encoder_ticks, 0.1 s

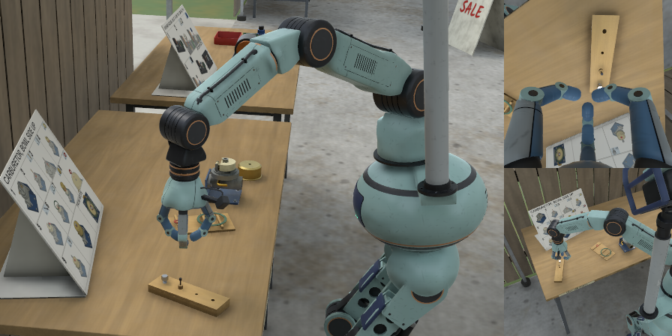R joints -46 53 59 -7 64 13, 440 469 109, 0 -1 -100, 81 59 -1, 17, tips 0 -20 133, 13 7 133, -13 7 132. Torso joints 277. Base. Camera 198 1832 852, 7 -92 -38, -99 -10 4
1525,2652,2716,1971,2771,2196,17,0,-20,133,13,7,133,-13,7,132,277,0,0,2048

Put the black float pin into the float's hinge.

1511,2709,2634,1973,2791,2214,14,0,-17,133,13,8,132,-13,7,133,277,0,0,2048
